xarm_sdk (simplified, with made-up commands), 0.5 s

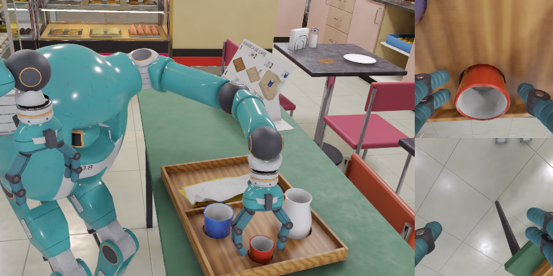R 342 -271 996, 0 1 -100, 0 100 1, 92, tips 0 -55 145, 12 54 146, -12 54 146. L 677 23 843, 19 -17 -97, 67 74 0, 74, tips 0 46 146, 12 -45 146, -12 -45 147. Base. Camera 973 -614 1466, -52 71 -47, 79 61 6
right.set_servo_cartesian([341.9, -271.4, 996.1, 179.5, 0.3, 179.7])
right.set_gripper_position(620)
right.move_thumb(0.0, -55.2, 145.4)
right.move_index(11.5, 54.0, 146.5)
right.move_middle(-11.5, 53.9, 146.4)
left.set_servo_cartesian([676.8, 22.6, 842.8, 179.7, 14.9, 137.6])
left.set_gripper_position(497)
left.move_thumb(0.0, 45.9, 145.6)
left.move_index(11.5, -44.9, 146.4)
left.move_middle(-11.5, -44.8, 146.6)
base.move(0.0, 0.0, 0.0)

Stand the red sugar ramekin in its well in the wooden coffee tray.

right.set_servo_cartesian([342.0, -271.4, 996.1, 179.5, 0.3, 179.7])
right.set_gripper_position(623)
right.move_thumb(0.0, -55.4, 145.4)
right.move_index(11.5, 54.4, 146.4)
right.move_middle(-11.5, 54.3, 146.3)
left.set_servo_cartesian([676.1, 22.6, 873.2, 179.7, 14.9, 137.6])
left.set_gripper_position(509)
left.move_thumb(0.0, 46.3, 145.5)
left.move_index(11.5, -46.3, 146.3)
left.move_middle(-11.5, -45.7, 146.5)
base.move(-0.1, 0.0, 0.0)
